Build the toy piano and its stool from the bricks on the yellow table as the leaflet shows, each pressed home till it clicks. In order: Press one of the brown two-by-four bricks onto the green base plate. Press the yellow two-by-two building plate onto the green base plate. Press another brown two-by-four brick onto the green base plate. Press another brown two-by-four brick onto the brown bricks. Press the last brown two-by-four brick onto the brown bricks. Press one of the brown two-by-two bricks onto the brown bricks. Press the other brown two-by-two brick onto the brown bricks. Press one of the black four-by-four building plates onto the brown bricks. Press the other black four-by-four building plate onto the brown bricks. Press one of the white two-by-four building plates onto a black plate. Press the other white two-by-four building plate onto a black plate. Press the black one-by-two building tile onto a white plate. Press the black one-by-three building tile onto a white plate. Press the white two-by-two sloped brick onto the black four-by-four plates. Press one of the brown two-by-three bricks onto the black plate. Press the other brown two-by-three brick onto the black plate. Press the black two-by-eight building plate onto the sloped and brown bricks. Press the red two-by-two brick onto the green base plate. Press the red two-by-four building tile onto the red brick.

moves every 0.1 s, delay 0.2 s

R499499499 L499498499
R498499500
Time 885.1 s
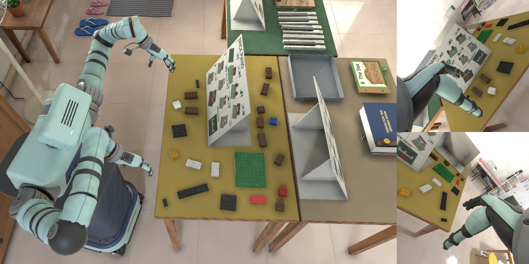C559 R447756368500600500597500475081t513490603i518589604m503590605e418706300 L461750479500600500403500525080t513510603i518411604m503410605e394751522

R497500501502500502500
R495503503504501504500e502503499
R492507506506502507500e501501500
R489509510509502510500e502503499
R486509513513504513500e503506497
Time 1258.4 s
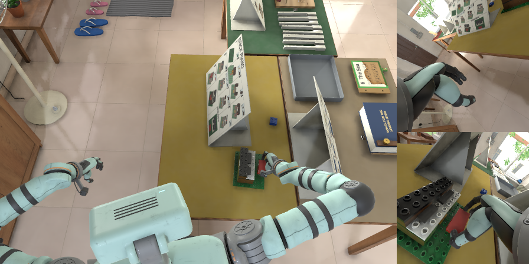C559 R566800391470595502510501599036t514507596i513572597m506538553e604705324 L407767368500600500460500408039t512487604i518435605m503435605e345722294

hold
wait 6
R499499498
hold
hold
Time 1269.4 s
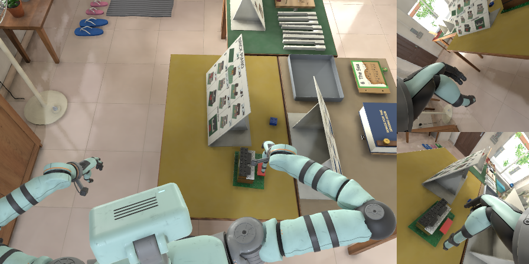C559 R559762382490599495511506599061t512489603i513589604m506537563e604691306 L407767368500600500460500408039t512487604i518435605m503435605e345722295

done
